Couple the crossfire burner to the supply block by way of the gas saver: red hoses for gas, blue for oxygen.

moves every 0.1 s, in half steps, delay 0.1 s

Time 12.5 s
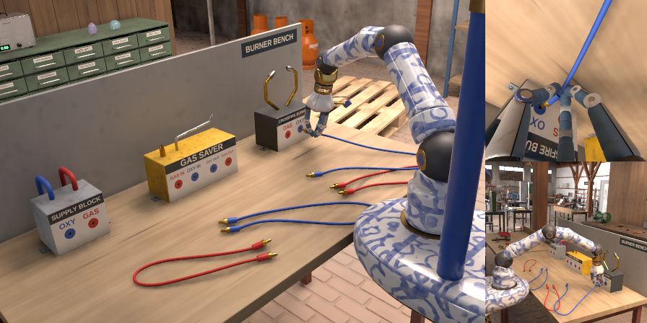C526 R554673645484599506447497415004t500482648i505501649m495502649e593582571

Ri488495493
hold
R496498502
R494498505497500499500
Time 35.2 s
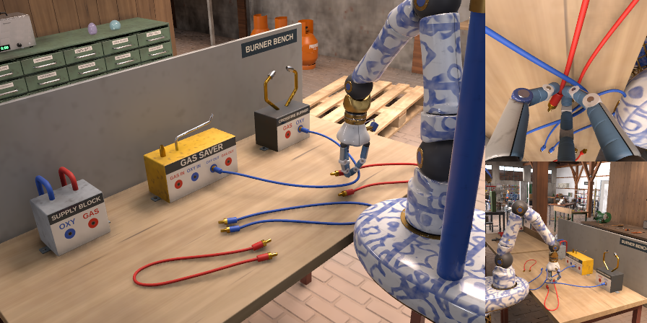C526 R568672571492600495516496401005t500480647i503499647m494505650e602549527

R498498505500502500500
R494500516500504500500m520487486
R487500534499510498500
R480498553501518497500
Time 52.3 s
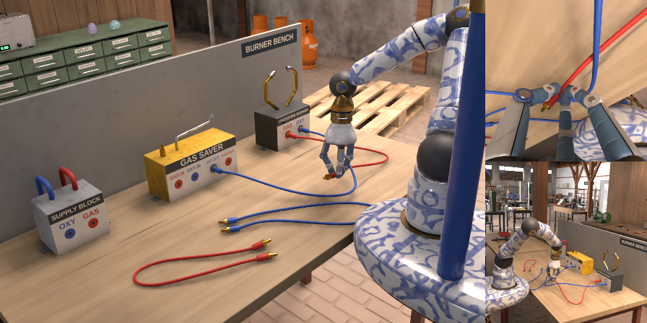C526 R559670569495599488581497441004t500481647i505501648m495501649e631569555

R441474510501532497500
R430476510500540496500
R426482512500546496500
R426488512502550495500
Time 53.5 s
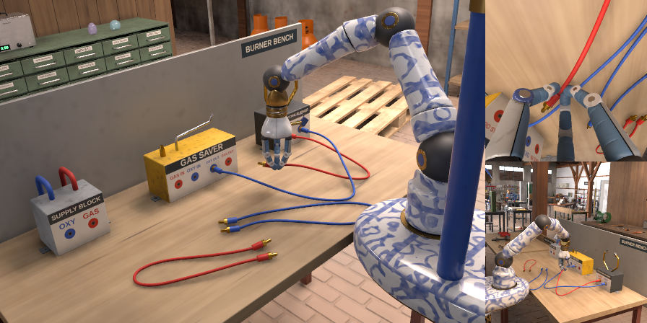C526 R515666577497600494486493401004t500481647i505501648m495501649e590569559

R429510517502550499500
R427514523502548499500
R432520529502544499500
R444526537502534499500
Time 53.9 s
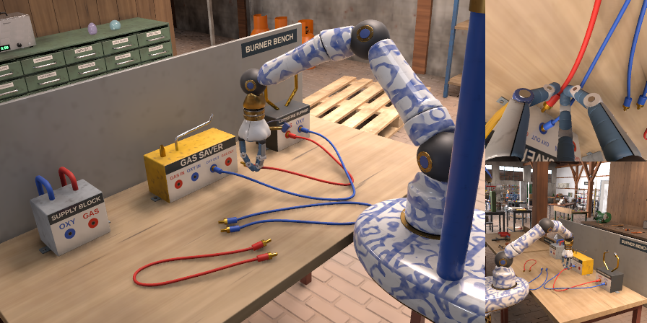C526 R499669581497600496451495413004t500481647i505501648m495501649e575576559

R461524535502522499500
R475514527
R486504517
R494500507501500502500t500510496i485494491m516493490
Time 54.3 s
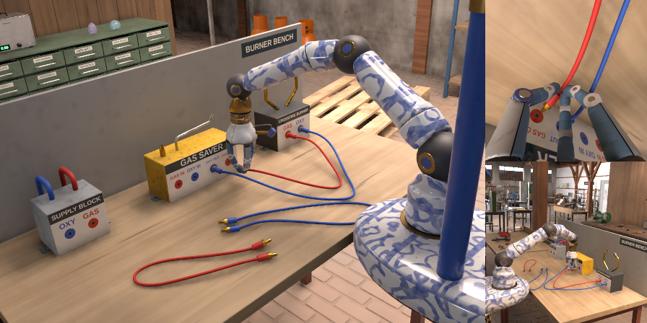C526 R491673588497600497439496421004t500481647i505501648m495501649e565585561

R498500501t500507497i489496494m512495493
hold
hold
R499498503501502502500
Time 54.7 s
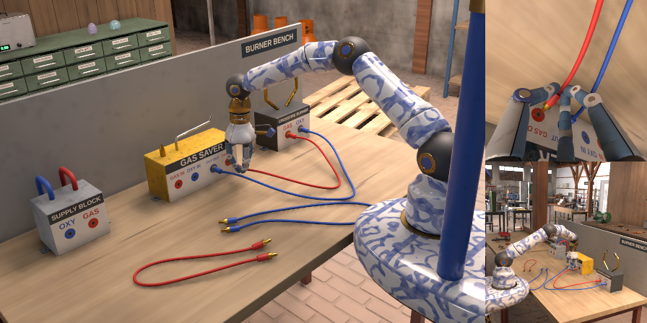C526 R491673588497600497439495421004t500480647i505501648m494501649e565586561

R496496506
R494498507500504500500
R494498505
R495498504
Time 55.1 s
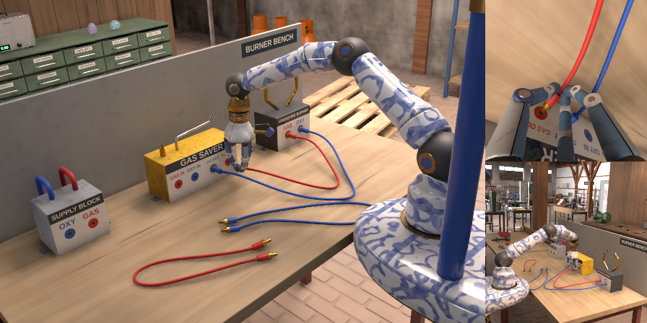C526 R490673590496600497438495422004t500480647i505501648m494501649e564586561

R498500505
R496500506
R495500504
R497500503
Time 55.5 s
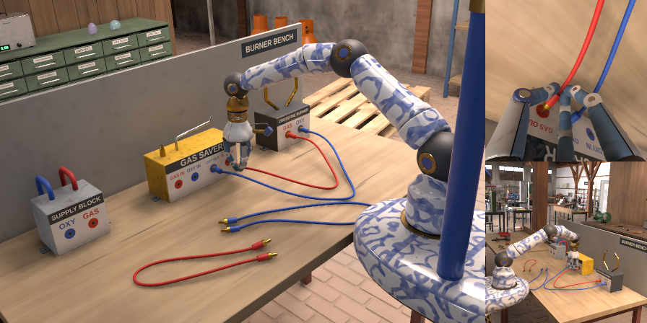C526 R489673591496600497438495422004t500480647i505501648m494501649e563587562

R499498503
R499498503
R498496501
R498496501
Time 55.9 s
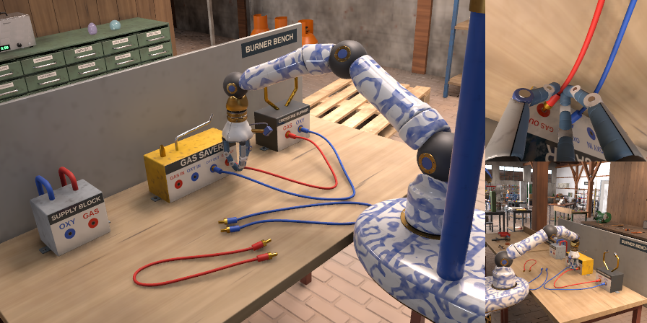C526 R489673591496600497438495422004t500480647i505501648m494502649e563588562

R499496503
R499496503t500508497i488495494m513494493
Rt500509496i487494492m515493491
Rt500510495i485493491m516492490
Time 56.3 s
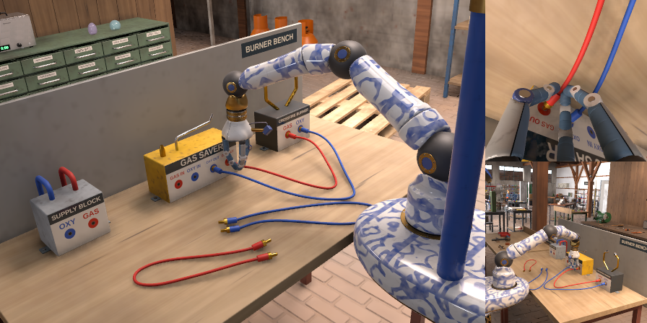C526 R489672591496600497438495422004t500480648i505501649m494502649e563588562

R497498503t500511495i484493490m517492489
Rt500513495i482492489m519491488
Rt500514494i481491488m520490487
hold
hold
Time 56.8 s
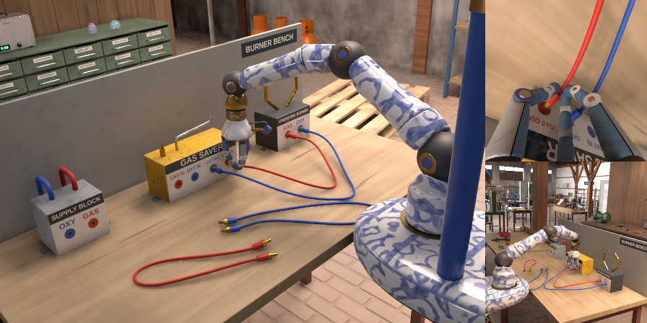C526 R488672591497600497438495422004t500481647i505500648m495502649e562588561

R497498503510500508500t500519490i474488481m526486480
R496500506519502518500t500523487i470485475m531483474
R495500509523502522500i469485474e533458491
R492500510523500522500t500523487
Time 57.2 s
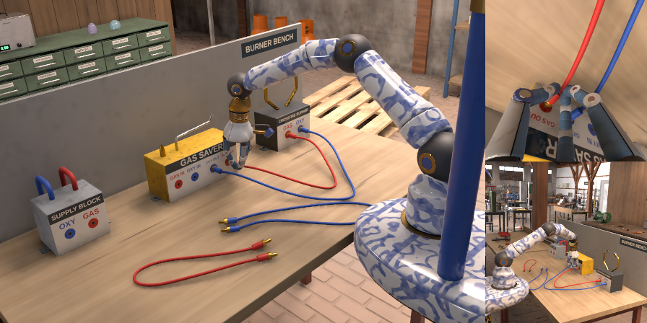C526 R488672592489599506437498422003t500481647i505500648m495501649e565584560

R492500510516500515500m531483474
R487498515
R485498520
R483498521t500521489i471486477m529484476
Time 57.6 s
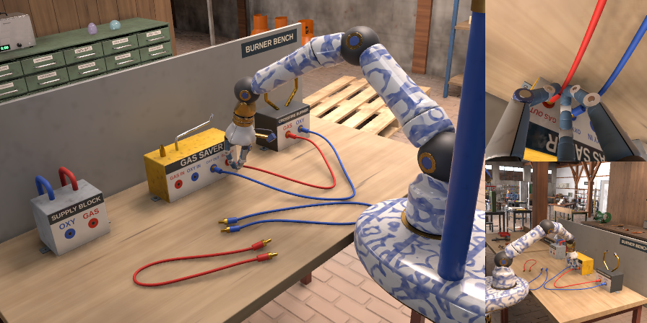C526 R487672593482597514437499422003t500482647i505500648m496502649e569579559

R486500517t500519490i473488480m526485479
R488498517t500515493i478491485m521488484
R488500517t500511495i483494490m516490489
Rt500506497i486496493m510492493
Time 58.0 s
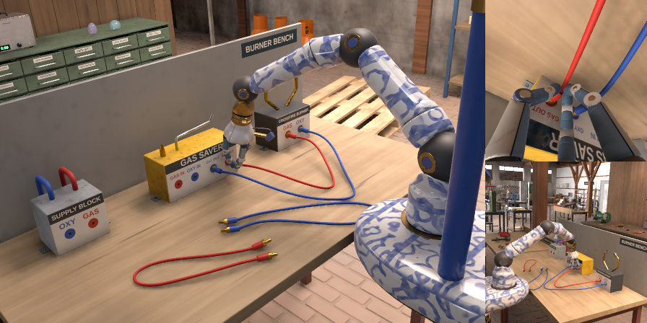C526 R486672594482597514437499422004t500482647i507499649m498504648e568580559

R494502505
R499504498m507491494
R504504494t500506498
R507504490
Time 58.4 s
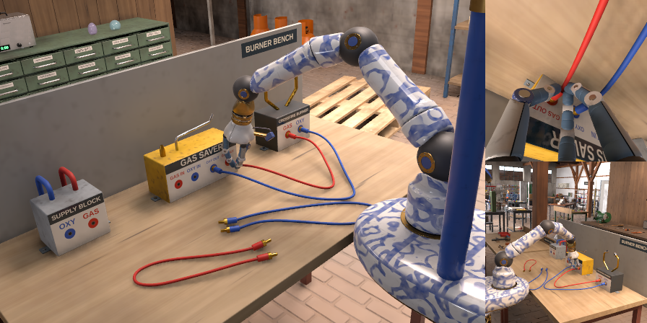C526 R486672594481597515437500422005t500482646i509500649m499504648e568579559

R507504492t500506498m509492494
R506502493t500507497i483496491m511492493
Rt500508497i482495491m512491492
Ri481495490m514491491
Rt500510496i480494489m515490490
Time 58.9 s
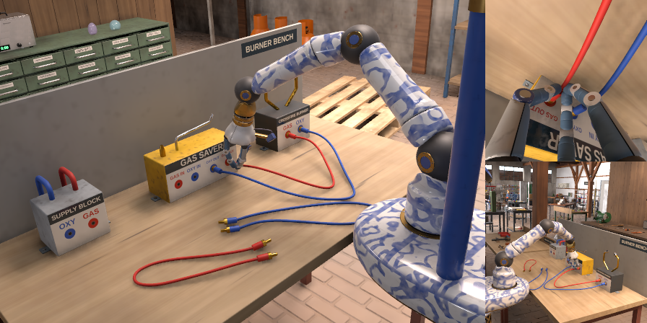C526 R487672593480597516437500422003t500483646i508499649m498502648e569578558

Ri479494487m516490489
Rt500494500i496504498m499499499
Rt500493498i503508501m494503501
Rt500493497i503507500m494503500
Rt500490499i501503499m498501499
Rt500492502i499500498m500500498
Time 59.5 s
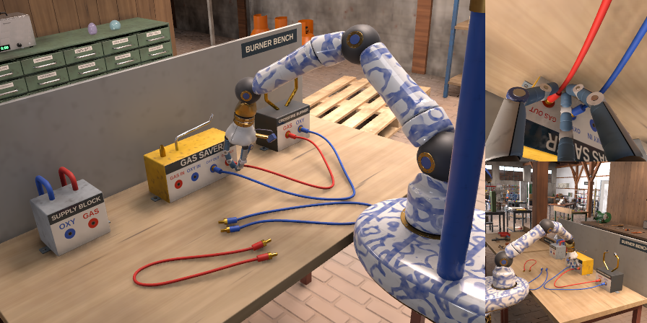C526 R487672593480597515437500422012t500477645i509505649m493504648e569578558

Rt500495503i498499498
Rt500499501
Rt500501500
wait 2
R505490496
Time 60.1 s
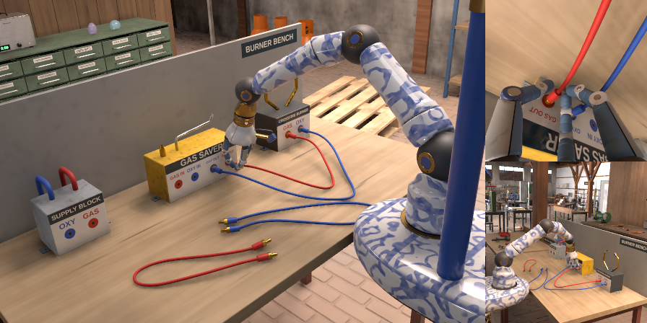C526 R487672593480597515437500422016t500470646i508504647m493504647e569578558

R509478491
R517460484
R519442480
R516432482
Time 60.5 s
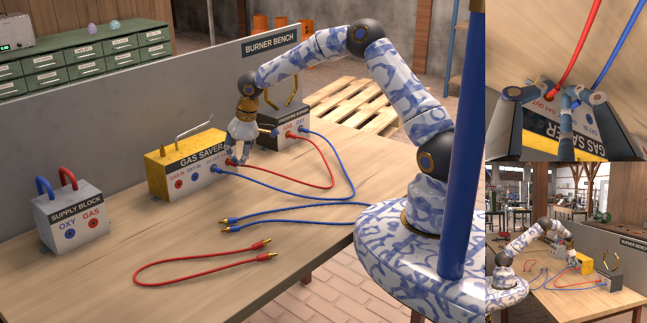C526 R490666590480597515437499422016t500470646i508504647m493504647e572574556

R510432489
R506448495
R501466497
R500486500
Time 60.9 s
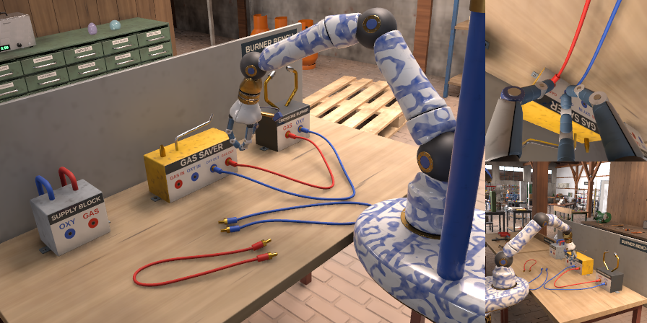C526 R492653588480597515437499422016t500470646i508504647m493504647e577567551

R500496500
hold
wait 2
B500503500
B500509500
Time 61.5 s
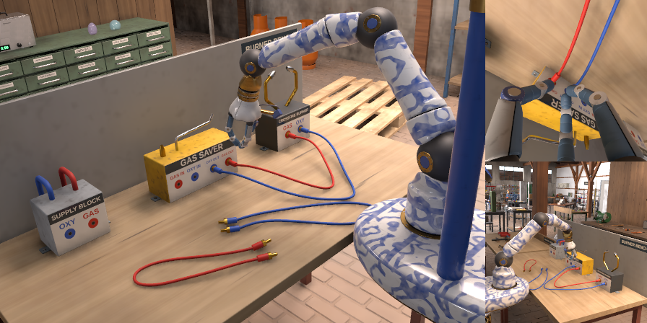C526 R491652588480597515437499422016t500470646i508504647m493504647e577567551

B500516500
B499522500
B499528500
B499533500
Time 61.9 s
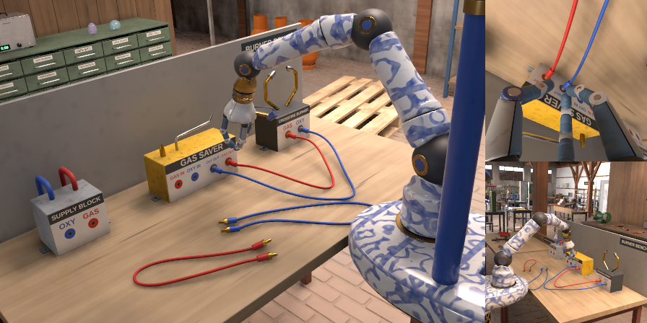C526 R487652584480597515437499422016t500470646i508504647m493504647e572567547

B499538500
B499542500
B499546500
B499549500
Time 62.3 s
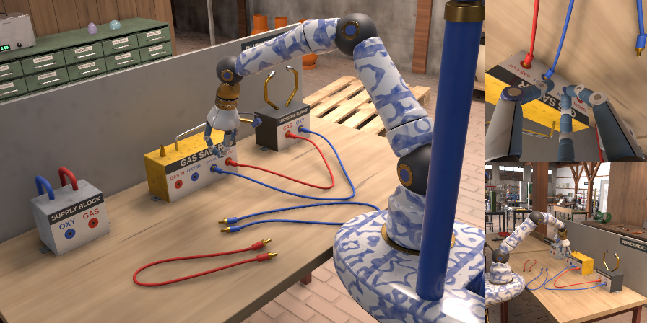C526 R475652573480597515437499422016t500470646i508504647m493504647e560567536

B499551500
B499553500
B499554501
B499554501
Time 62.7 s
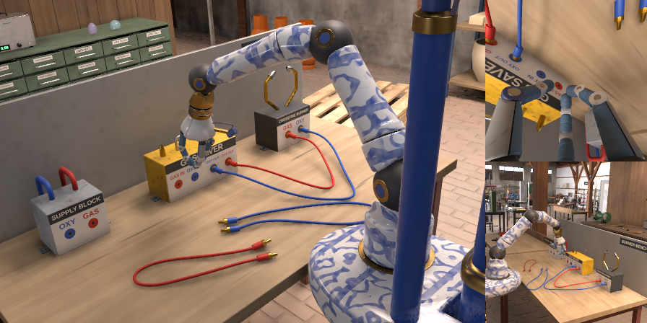C526 R458652557480597515437499422016t500470646i508504647m493504647e544567521

B499553500
B499552500
B499549500
B499546500
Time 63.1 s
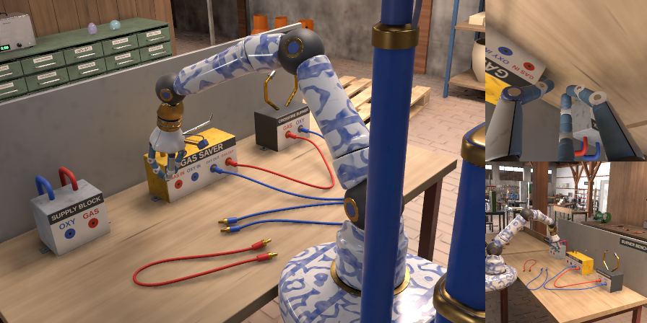C526 R441652541480597515437499422016t500470646i508504647m493504647e526567505

B499543500
B499539500
B499534500
B499528500
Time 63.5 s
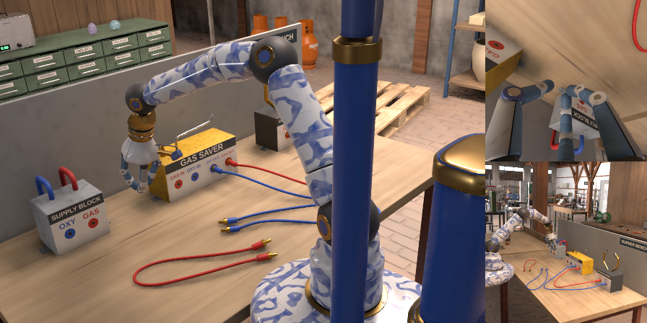C526 R426652528480597515437500422016t500470646i508504647m493504647e512567492

B499522500
B500517500
B500511500
hold
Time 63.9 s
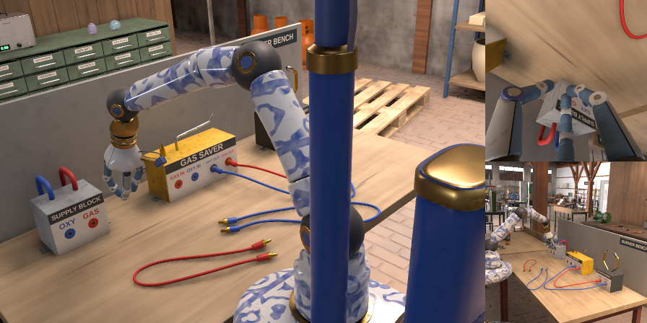C526 R419652521480597515437500422016t500470646i508504647m493504647e504567485

hold
hold
hold
hold
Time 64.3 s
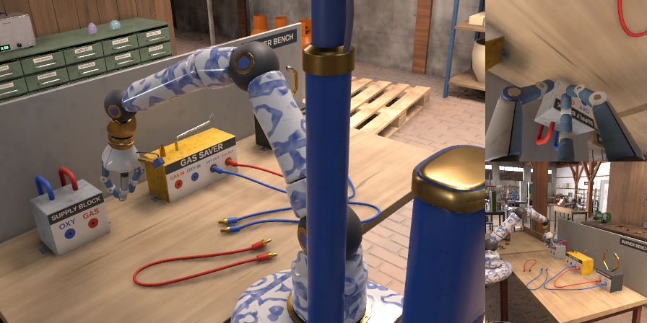C526 R418652521480597515437499422016t500470646i508504647m493504647e503567484

hold
R510500498500504500500
R524502495498510501500
R545506492496520502500
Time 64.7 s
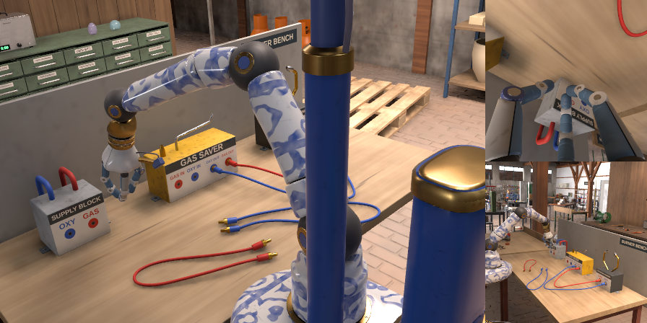C526 R419652520481597515437499423016t500470646i508504647m493504647e504566483

R559508490493530503500
R574508488492542506500
R579508486493550510500
R581508485495554513500
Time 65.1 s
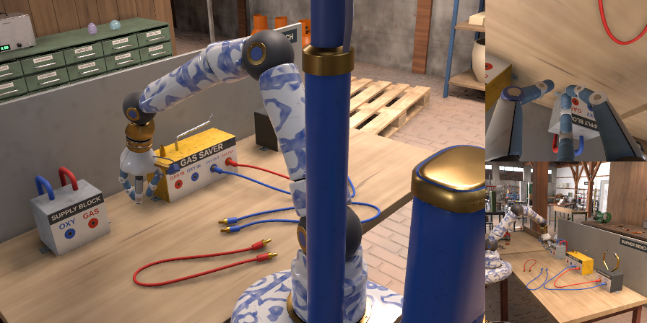C526 R431653518481597516421494439016t500470646i508504647m493504647e512560478

R577510486496556515500
R573510486497558517500
R573508486495560518500
R571506487492558517500
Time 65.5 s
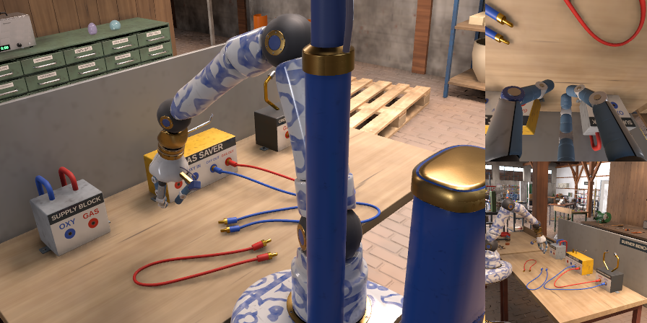C526 R448655515477595522404482477016t500470646i508504647m493504647e520551464

R569508488489558514500
R567508489486558509500
R566508490482558504500
R567508489479560498500
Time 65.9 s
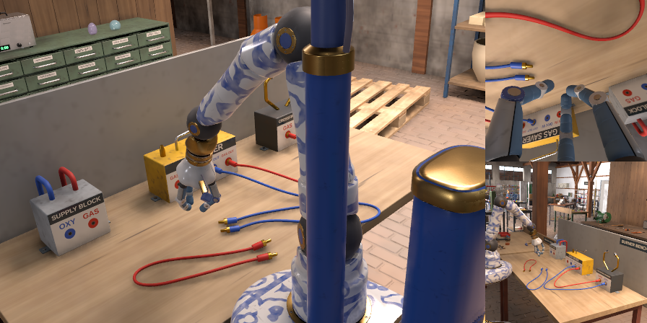C526 R463657512477594526407471522016t500470646i508504647m493504647e524547452

R566508490477558493500
R566510490475556489500
R568516491477556489500
R568524491482554489500
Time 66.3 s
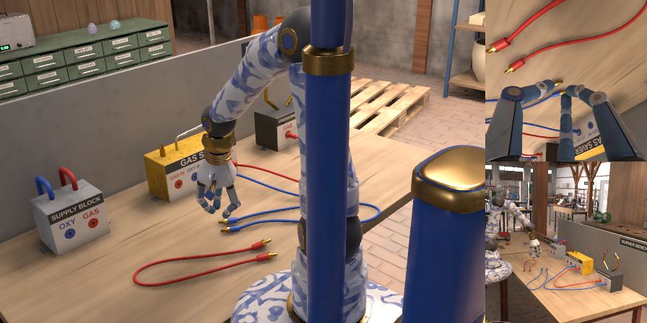C526 R478659509490598517426481565016t500470646i508504647m493504647e526546450

R569528488483552488500
R563532489489546490500
R553534491495536494500
R540526495498522496500
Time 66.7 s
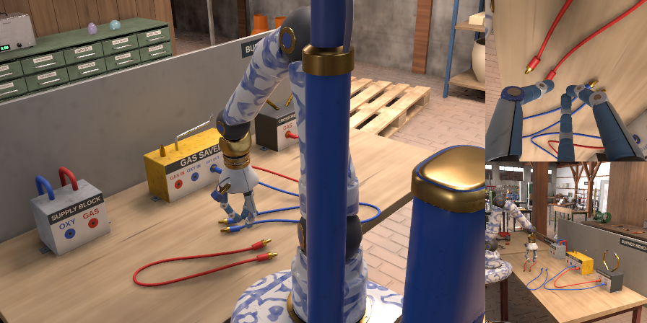C526 R494665506502600506456495590016t500470646i508504647m493504647e526547453

R524518495499512498500
R512510497500506500500
hold
hold
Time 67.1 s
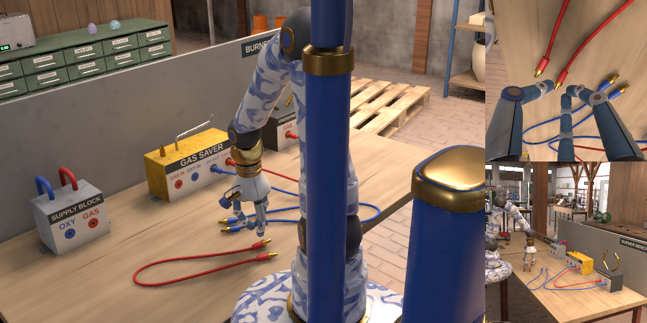C526 R500670505504600505467497594016t500470646i508504647m493504647e527547454

hold
hold
R488510499500500496500
R479526497501498493500
R473546495503498492500
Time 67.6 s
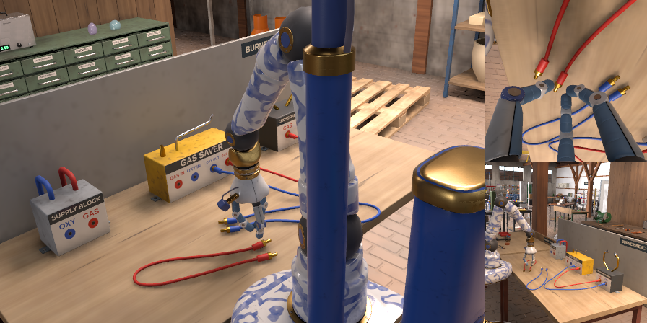C526 R498672505506600505467497594016t500470646i508504647m493504647e526548456

R473558495503498492500
R483548497
R492530497
R499512498
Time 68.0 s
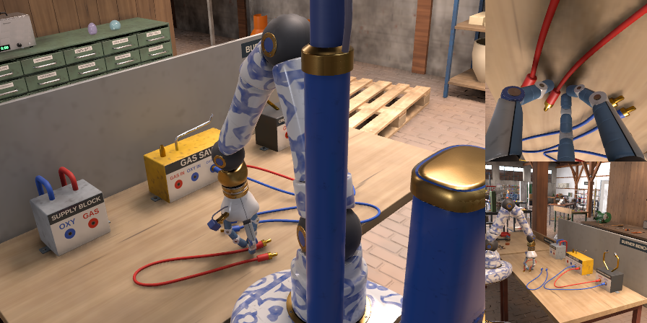C526 R494682504511599506466498594016t500470646i508504647m493504647e519552466

R502504499500500500500
Ri500499500
Rt500500501
Rt500502500i498498500m502499500
R502502499t500504500i497498500m504498500
R503500501t500505500i497498500
hold
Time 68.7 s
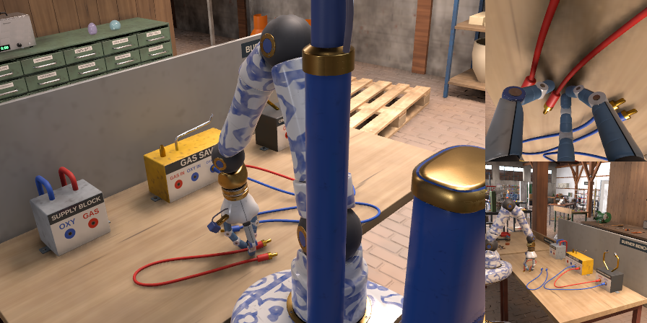C526 R494683504511599506466498594013t500472646i506503647m493504647e518553467

Rt500504500
Rt500504500i495498499m506498499
R503502501t500505500i494497499m507497499
Rt500505500
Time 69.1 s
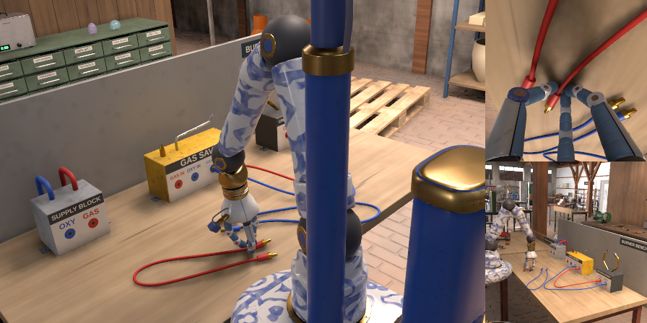C526 R494683504511599507466497594008t500477646i506502647m493503648e519552467

Rt500505500
Rt500506499
R504502498t500507499
R504496498t500506498i490496495m511495494
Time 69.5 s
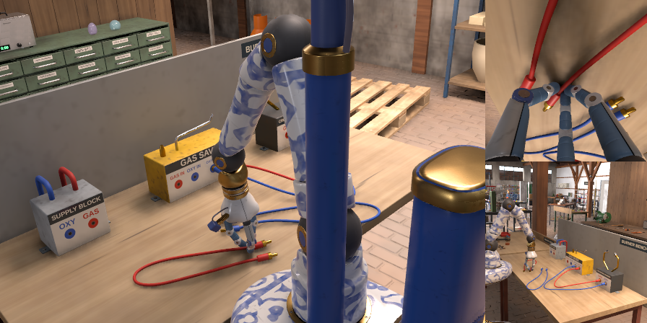C526 R494682504511599507466497594006t500480647i506502649m494502650e519552467

R502484499t500510496i485492491m516492490
R500464500t500512494i482491489m518490488
R500452500t500508496i486494492m513493492
R500458500t500507497i488495494m511494494
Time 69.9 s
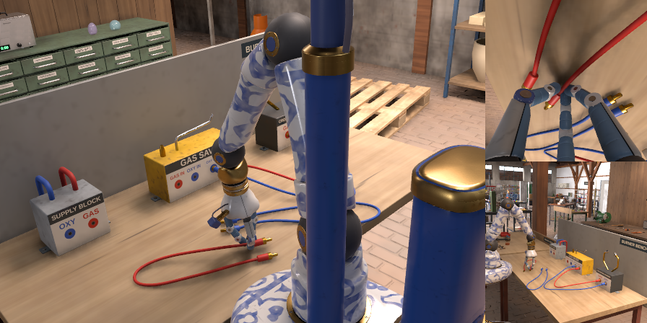C526 R494678504511599507466497594004t500481648i506501649m495502649e520551463

R500470500i487495493m512494493
R501484502t500509496i485494492m514493492
Rt500510495i484493490m515493490
R500500500t500512495i482492490m516492490
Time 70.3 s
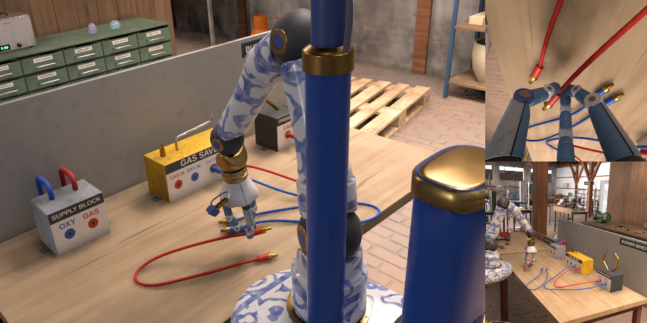C526 R494672504511599507466497594004t500481648i506501649m495501649e523549458

Rt500513494i481491488m518491488
Ri480491487m519490487
hold
hold
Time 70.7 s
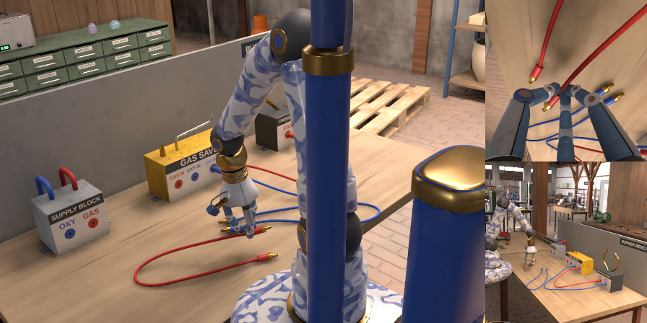C526 R494672504511599507466498594004t500481647i506501649m496501649e523549458

hold
R502498510500494500500
R503496525499488498500
R504496542497476499500e510508531
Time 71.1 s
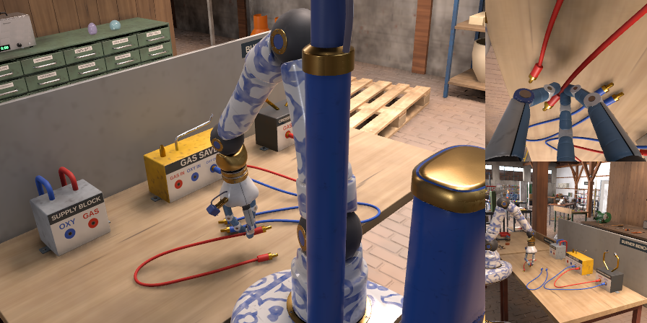C526 R494672505511599507464498593004t500481647i506501649m496501648e523549458

R503494558494464501500e512512541
R500494566494454501500e510516546
R492496568494446501500
R483496563494442501500
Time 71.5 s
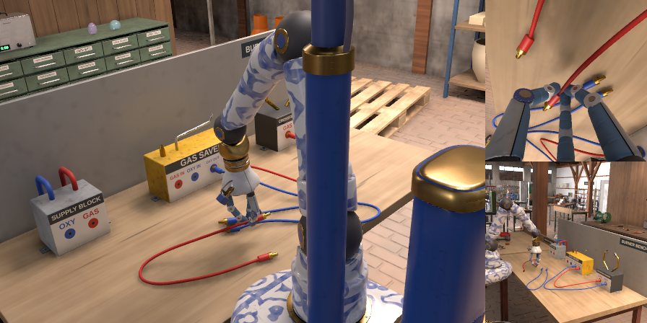C526 R495671517509599505441501581004t500481647i506501649m496501648e525551467

R476498557494440501500
R469498552495438503500
R466498546495438503500t500513494
R462498542495438503500
